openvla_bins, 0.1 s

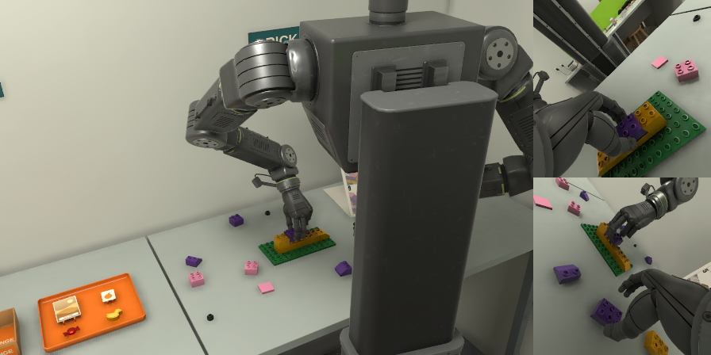R 270 166 1329, 3 88 47, -73 -30 61, 54, tips 13 6 104, 20 73 105, 5 72 105, -8 34 55, -18 33 50. L 76 149 1372, 3 89 46, -45 -40 80, 26, tips 13 -19 104, 20 -57 106, 6 -57 105, -9 -36 47, -18 -35 42. Base. Camera 817, -3 -89 -46

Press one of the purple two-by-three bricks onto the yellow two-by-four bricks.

128 128 128 128 128 128 173 128 128 128 128 128 128 128 128 128 128 128 128 128 128 128 128 128 127 128 128 128 34 128 128 128 128 128 128 128 128 128 128 128 128 128 128 128 128 128 128
